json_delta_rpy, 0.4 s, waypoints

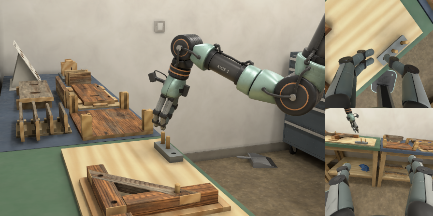R 405 -418 996, 58 80 -16, 81 -57 14, 126, tips 0 -75 146, 12 74 147, -12 74 147. L 553 224 990, 31 1 -95, 13 -99 4, 22, tips 0 20 146, 12 -19 147, -12 -19 147. Base. Camera -32 1158 1304, 52 -82 -24, -84 -54 1

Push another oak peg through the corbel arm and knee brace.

{"right": {"position": {"x": 0.0, "y": 0.8, "z": 0.4}, "rotation": {"roll": 0.0, "pitch": -0.1, "yaw": 0.0}}, "left": {"position": {"x": 19.4, "y": -58.7, "z": -25.0}, "rotation": {"roll": -0.4, "pitch": 16.1, "yaw": 0.1}, "thumb": {"thumb_x": 0.0, "thumb_y": -0.5, "thumb_z": 0.0}, "index": {"index_x": 0.0, "index_y": 0.1, "index_z": 0.0}, "middle": {"middle_x": 0.0, "middle_y": -0.4, "middle_z": 0.1}}, "base": {"forward": 0.4, "left": -0.3, "turn_left": 0.0}}
